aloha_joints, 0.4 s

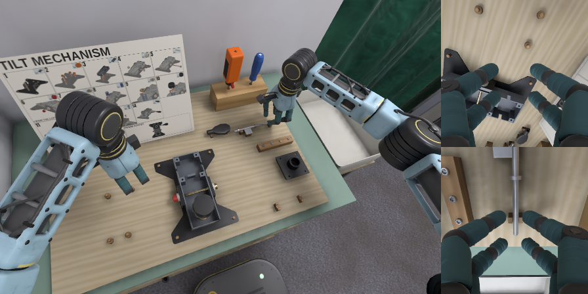R joints 79 24 -79 53 78 -89 28, 611 -206 67, 0 0 -100, 100 0 0, 17, tips 19 -17 131, 19 16 131, -19 16 131, -19 -16 131. L joints 79 53 -69 96 86 -103 -118, 497 260 164, -2 -2 -100, 94 34 -2, 34, tips 19 25 131, 19 -25 131, -19 -25 131, -19 25 131. Torso joints 639. Base. Camera 253 182 692, 42 -25 -87, -33 -94 11
[1.379, 0.924, -1.206, 1.677, 1.498, -1.790, -2.067, 0.30, 0.019, 0.025, 0.131, 0.019, -0.025, 0.131, -0.019, -0.025, 0.131, -0.019, 0.025, 0.131, 1.374, 0.426, -1.380, 0.927, 1.363, -1.547, 0.485, 0.15, 0.019, -0.017, 0.131, 0.019, 0.016, 0.131, -0.019, 0.016, 0.131, -0.019, -0.016, 0.131, 0.639, 0.000, 0.000, 0.000]

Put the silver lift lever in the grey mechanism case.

[1.379, 0.924, -1.206, 1.676, 1.498, -1.790, -2.068, 0.31, 0.019, 0.025, 0.131, 0.019, -0.025, 0.131, -0.019, -0.024, 0.130, -0.019, 0.025, 0.131, 1.349, 0.401, -1.383, 0.887, 1.352, -1.512, 0.472, 0.15, 0.019, -0.016, 0.131, 0.019, 0.017, 0.131, -0.019, 0.017, 0.131, -0.019, -0.017, 0.131, 0.639, 0.000, 0.000, 0.000]
